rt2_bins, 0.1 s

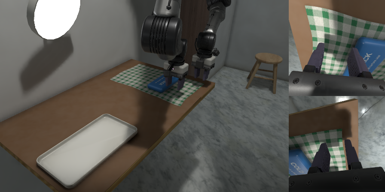R -89 42 812, 1 0 -100, -86 51 -1, 33. L 40 156 818, 0 0 -100, 86 -51 0, 50. Base. Camera 66 1076 1308, 10 -85 -52, -99 -12 0

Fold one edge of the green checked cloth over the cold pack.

0 128 128 123 128 128 128 165 122 139 125 128 128 128 165 128 128 128
